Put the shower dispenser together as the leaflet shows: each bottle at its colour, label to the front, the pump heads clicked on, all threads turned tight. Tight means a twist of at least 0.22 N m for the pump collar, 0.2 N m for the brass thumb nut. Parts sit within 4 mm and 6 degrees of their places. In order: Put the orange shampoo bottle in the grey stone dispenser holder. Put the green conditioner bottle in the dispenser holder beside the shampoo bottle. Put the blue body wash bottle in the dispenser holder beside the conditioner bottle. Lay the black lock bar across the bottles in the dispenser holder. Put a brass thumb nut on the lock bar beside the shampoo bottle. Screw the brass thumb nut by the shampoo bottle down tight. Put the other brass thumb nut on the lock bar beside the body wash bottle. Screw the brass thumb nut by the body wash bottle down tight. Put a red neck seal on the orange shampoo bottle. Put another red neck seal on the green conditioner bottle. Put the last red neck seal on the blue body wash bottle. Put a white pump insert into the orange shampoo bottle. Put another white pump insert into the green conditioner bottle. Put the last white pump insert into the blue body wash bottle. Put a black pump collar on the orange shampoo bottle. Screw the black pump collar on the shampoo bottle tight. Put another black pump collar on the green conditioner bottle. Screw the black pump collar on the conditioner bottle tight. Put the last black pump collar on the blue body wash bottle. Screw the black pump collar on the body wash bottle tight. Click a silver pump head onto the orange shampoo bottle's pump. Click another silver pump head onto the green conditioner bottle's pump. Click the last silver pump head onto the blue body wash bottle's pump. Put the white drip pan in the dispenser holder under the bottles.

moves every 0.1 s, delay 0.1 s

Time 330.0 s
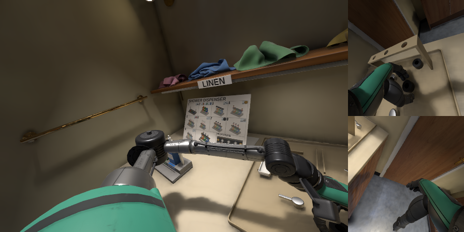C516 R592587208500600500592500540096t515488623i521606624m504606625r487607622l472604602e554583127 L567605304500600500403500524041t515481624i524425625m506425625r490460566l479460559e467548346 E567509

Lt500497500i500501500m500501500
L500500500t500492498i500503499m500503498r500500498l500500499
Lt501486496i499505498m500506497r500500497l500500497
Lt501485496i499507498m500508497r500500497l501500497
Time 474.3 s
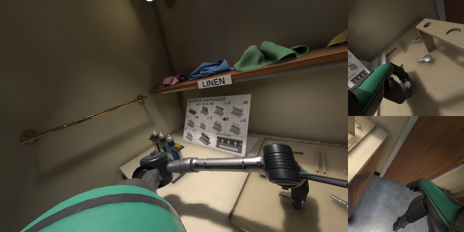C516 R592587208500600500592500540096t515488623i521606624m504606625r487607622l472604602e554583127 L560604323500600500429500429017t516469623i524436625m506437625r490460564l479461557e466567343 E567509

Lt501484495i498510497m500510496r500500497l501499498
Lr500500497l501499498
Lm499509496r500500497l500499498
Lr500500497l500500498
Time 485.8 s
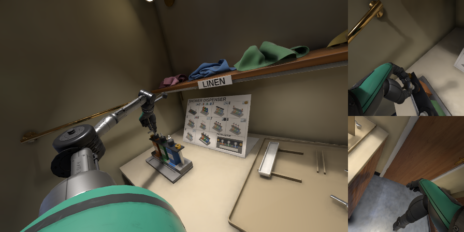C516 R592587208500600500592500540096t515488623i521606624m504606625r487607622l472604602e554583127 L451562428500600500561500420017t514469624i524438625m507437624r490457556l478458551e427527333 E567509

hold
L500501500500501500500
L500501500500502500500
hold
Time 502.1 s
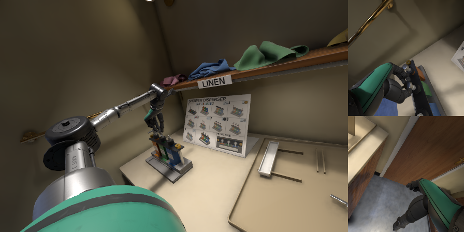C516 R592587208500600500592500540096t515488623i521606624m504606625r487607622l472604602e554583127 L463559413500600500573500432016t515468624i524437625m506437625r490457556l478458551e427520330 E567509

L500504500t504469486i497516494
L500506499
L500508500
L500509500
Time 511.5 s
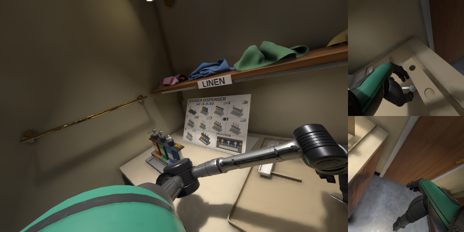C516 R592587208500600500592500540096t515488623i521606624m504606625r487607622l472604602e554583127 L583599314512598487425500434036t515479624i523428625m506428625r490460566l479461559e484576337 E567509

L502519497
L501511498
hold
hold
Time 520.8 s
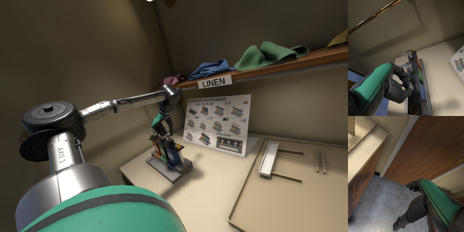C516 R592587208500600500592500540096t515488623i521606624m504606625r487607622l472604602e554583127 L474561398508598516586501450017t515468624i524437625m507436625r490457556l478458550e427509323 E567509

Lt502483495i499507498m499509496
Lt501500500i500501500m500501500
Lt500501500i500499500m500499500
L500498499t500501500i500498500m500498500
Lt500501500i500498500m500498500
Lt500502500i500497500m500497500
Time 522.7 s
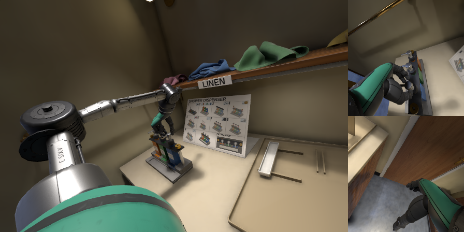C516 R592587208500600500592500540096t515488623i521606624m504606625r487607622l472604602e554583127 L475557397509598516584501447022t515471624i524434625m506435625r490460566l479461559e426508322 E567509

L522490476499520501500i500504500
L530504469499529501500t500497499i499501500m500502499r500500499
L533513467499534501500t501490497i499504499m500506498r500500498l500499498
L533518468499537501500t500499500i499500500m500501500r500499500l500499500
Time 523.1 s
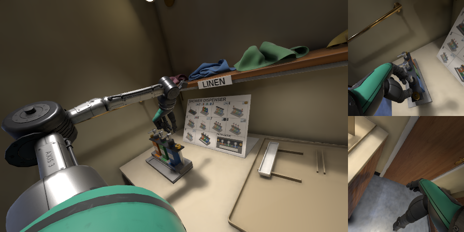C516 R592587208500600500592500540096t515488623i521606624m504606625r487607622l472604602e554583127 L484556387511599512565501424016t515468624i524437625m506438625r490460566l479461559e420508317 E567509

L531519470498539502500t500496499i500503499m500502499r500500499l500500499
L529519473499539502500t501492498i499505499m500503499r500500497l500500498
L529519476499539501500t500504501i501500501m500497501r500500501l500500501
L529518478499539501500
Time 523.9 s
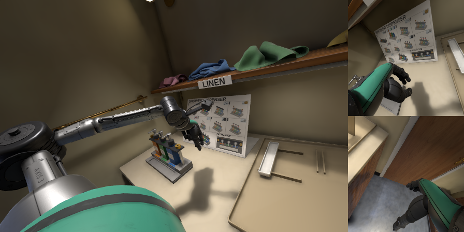C516 R592587208500600500592500540096t515488623i521606624m504606625r487607622l472604602e554583127 L509571367509600497463500407016t515468624i524438625m506437625r490460566l478461560e415518318 E567509

L533514487501539501500
L534513489501539501500
L535514491501538500500
L536513493502538500500
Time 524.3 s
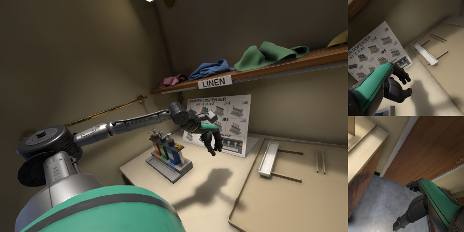C516 R592587208500600500592500540096t515488623i521606624m504606625r487607622l472604602e554583127 L522577362504600494420500440016t515469624i524438625m506437625r490460566l478461560e420525327 E567509

L537512494502539500500
L538512496502539500500
L540511498502539499500
L542511500502538499500
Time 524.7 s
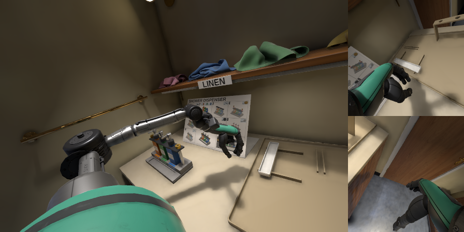C516 R592587208500600500592500540096t515488623i521606624m504606625r487607622l472604602e554583127 L537583359500600495401500489016t515469624i524438625m506437625r490460566l478461560e435537339 E567509

L545511502503538499500
L548513506503538499500
L549514511503538498500
L545514516502532498500e579522500
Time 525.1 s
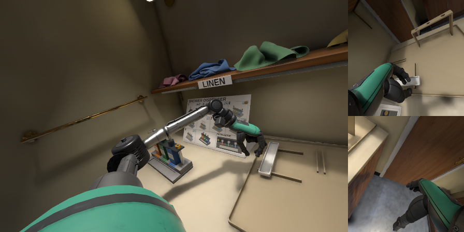C516 R592587208500600500592500540096t515488623i521606624m504606625r487607622l472604602e554583127 L558588362499600498412500548016t515469624i524438625m506437625r490460566l478461560e463554346 E567509

L539513521502525499500
L530510524502518499500
L520509524
L510506521501503500500
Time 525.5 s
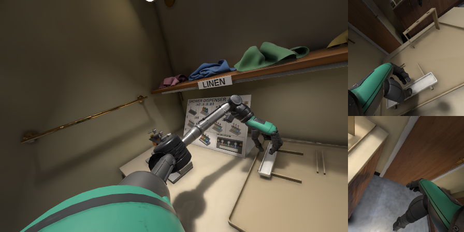C516 R592587208500600500592500540096t515488623i521606624m504606625r487607622l472604602e554583127 L570593369500600498428501569016t515469624i524438625m506437625r490460566l478461560e490555342 E567509

L503503513502500500500
hold
hold
L499499501
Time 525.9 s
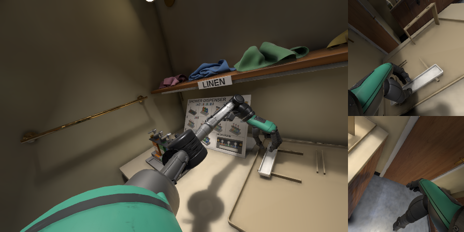C516 R592587208500600500592500540096t515488623i521606624m504606625r487607622l472604602e554583127 L572594373500600500429500570016t515469624i524438625m506437625r490460566l478461560e494554340 E567509

hold
hold
L497509502500499500500
L495519503
L495523503
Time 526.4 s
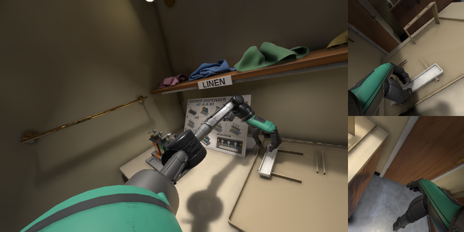C516 R592587208500600500592500540096t515488623i521606624m504606625r487607622l472604602e554583127 L571597374500600500428500569016t515469624i524438625m506437625r490460566l478461560e493555341 E567509

L498519502
L499511501
hold
hold
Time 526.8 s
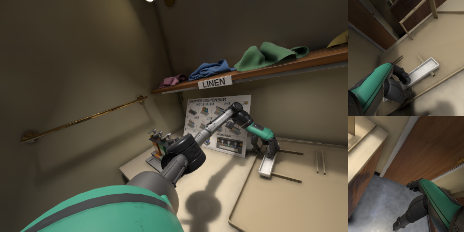C516 R592587208500600500592500540096t515488623i521606624m504606625r487607622l472604602e554583127 L570603375500600500428500569016t515469624i524438625m506437625r490460566l478461560e493557340 E567509

Lt500498500i500502500m500503500
L500500500t500495500i500505500m500505500
Lm500505500
Lt500496500i500505500m500505500
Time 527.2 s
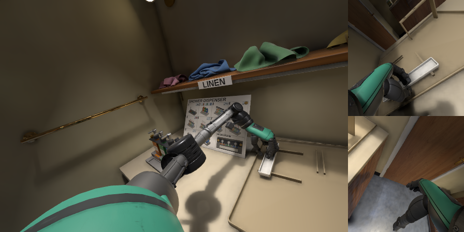C516 R592587208500600500592500540096t515488623i521606624m504606625r487607622l472604602e554583127 L570603375500600500428500569007t515464624i524442625m506442625r490460566l478461560e493557340 E567509

Lt500496500i500505500m500505500
Lt500496500i500505500m500505500
Lt500496500i500505500m500505500
Lt500497499i499502499m500502499
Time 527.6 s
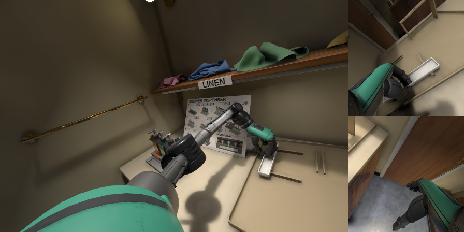C516 R592587208500600500592500540096t515488623i521606624m504606625r487607622l472604602e554583127 L570603375500600500428500569000t515462625i525447626m506447626r490460566l478461560e493557340 E567509

Lt501487495i498506497m499505496r500500498l501500498
Lt502478490i497510495m499509494r500500497
Lt503476489i497511495m499511494r500500497l501500497
Li497512495r500500497
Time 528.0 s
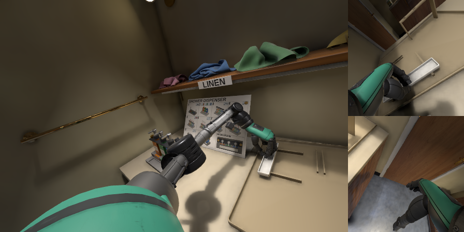C516 R592587208500600500592500540096t515488623i521606624m504606625r487607622l472604602e554583127 L570603375500600500428500569000t515460624i524447625m506447625r490460563l479460557e493557340 E567509

Lr500500497l500500498
Lr500500497l500500498
Lr500500497l500499498
hold
L499496499r500499497l500499498
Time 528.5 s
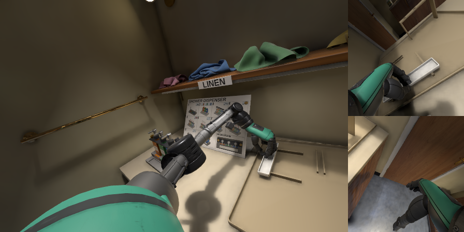C516 R592587208500600500592500540096t515488623i521606624m504606625r487607622l472604602e554583127 L570603375500600500428500569000t515460624i523447625m506447625r490460559l479460554e493557340 E567509

L497489499
L489482497
L475479493r499499499l500499498
L461478488
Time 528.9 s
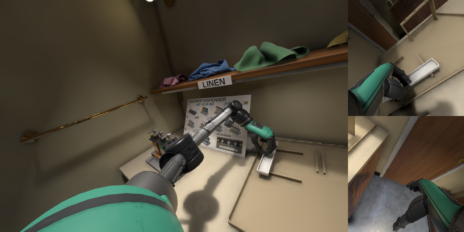C516 R592587208500600500592500540096t515488623i521606624m504606625r487607622l472604602e554583127 L566597373500600500428500569000t515459623i524447625m506447625r490459557l478459552e485557343 E567509

L451476484e435492511
L446475482r500498499e433484507
L444475481e435478501
L445475482
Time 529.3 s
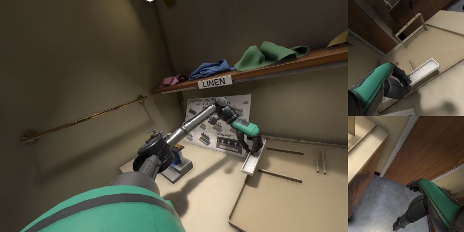C516 R592587208500600500592500540096t515488623i521606624m504606625r487607622l472604602e554583127 L548589368500600501428499569000t515459623i524447625m506447625r490457556l478458551e459552346 E567509

L444475482
L444477482
L444477483
L444478483499498501500
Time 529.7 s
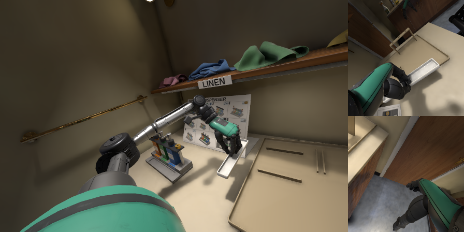C516 R592587208500600500592500540096t515488623i521606624m504606625r487607622l472604602e554583127 L526579360501600501428500569000t515459623i524447625m506447625r490457556l478458551e436537339 E567509

L444478484499495501500e450468464
L443478484499490500500e451473457
L442479486499484500500
L441482490499480500500
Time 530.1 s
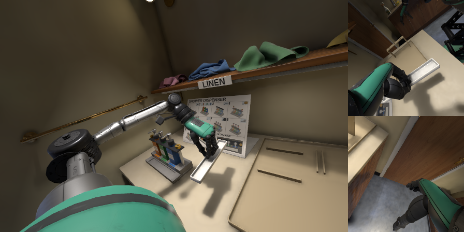C516 R592587208500600500592500540096t515488623i521606624m504606625r487607622l472604602e554583127 L503571354500600501421500562000t515459623i524447625m506447625r490457556l478458551e415525322 E567509

L440486497499477501500e459505447
L439491505499474501500e464527455
L440497514499472500500e471541463
L442502522499471500500e479541470
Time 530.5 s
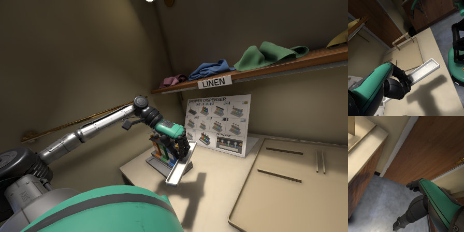C516 R592587208500600500592500540096t515488623i521606624m504606625r487607622l472604602e554583127 L479566353500600500405500532000t515459623i524447625m506447625r490457556l478458551e400533303 E567509

L444508528499470500500e487538477
L448512534500470501500e492525482
L452515538500471501500
L457519541500471501500
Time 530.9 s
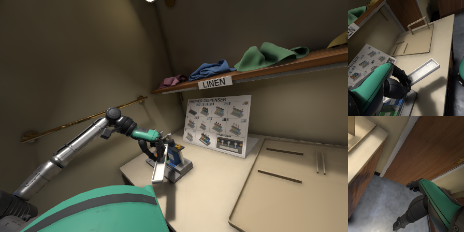C516 R592587208500600500592500540096t515488623i521606624m504606625r487607622l472604602e554583127 L455570367500600499401500487000t515459623i524447625m506447625r490457556l478458551e397543295 E567509

L462524544500472500500
L470529546500474500500
L480535547501476500500
L492539546501479501500t502478490
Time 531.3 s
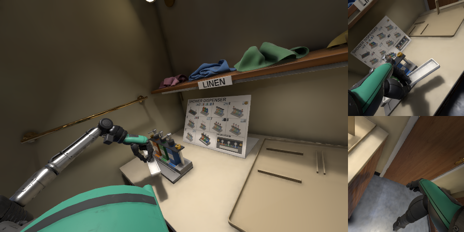C516 R592587208500600500592500540096t515488623i521606624m504606625r487607622l472604602e554583127 L444580382501600498410500456000t515459623i524447625m506447625r490457556l478458551e397544297 E567509

L502542543501483501500
L509538536501489500500e511501526
L511530527
L509518516
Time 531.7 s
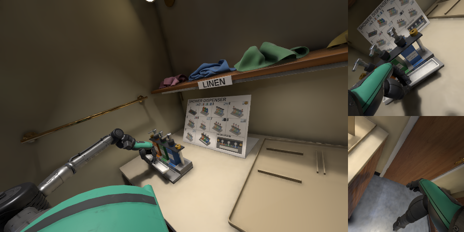C516 R592587208500600500592500540096t515488623i521606624m504606625r487607622l472604602e554583127 L445596397501600499420500439000t515459623i524447625m506447625r490457556l478458551e401545307 E567509

L505507508
L501501502
hold
hold
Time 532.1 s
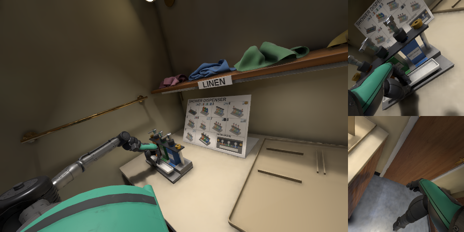C516 R592587208500600500592500540096t515488623i521606624m504606625r487607622l472604602e554583127 L446599400500600500421500439000t515459623i524447625m506447625r490457556l478458551e402545308 E567509

hold
L499502500500500501500
L499504499499499501500
L499505498499499501500
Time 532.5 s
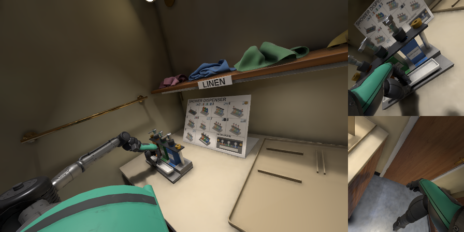C516 R592587208500600500592500540096t515488623i521606624m504606625r487607622l472604602e554583127 L446600400499600499421499439000t515459623i524447625m506447625r490457556l478458551e402545308 E567509

L500506498499500501500
L499506498499500502500
L500505499
L500503500
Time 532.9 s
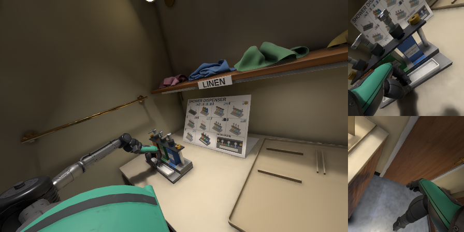C516 R592587208500600500592500540096t515488623i521606624m504606625r487607622l472604602e554583127 L446602399497600498421497438000t515459623i524447625m506447625r490457556l478458551e402545308 E567509

L499502502
L499502503
L500501503
L502500502
